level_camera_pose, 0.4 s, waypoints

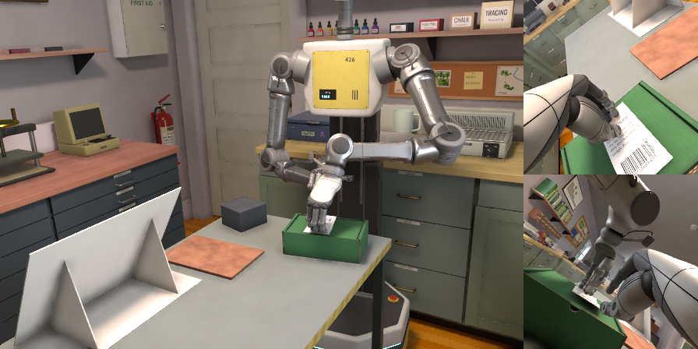R 159 517 1357, -25 61 -75, -18 -79 -59, 7, tips 16 33 134, 17 66 136, 7 47 80, -11 44 71. L 137 545 1237, 0 99 16, 52 -13 84, 12, tips 16 -37 134, 25 -66 135, 6 -64 135, -12 -65 131. Base. Camera 637, -1 30 96, 100 5 0
R540629589475561425482421441007t500500500i500500500m500500500r500500500 L534636559500599516552487584012t500500500i500500500m500500500r500500500 B500500500

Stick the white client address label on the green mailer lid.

R530625591494570429500429429000t501506500i501495500r500500499 L535638559500599517552486584022i501495502m501484505r500499500
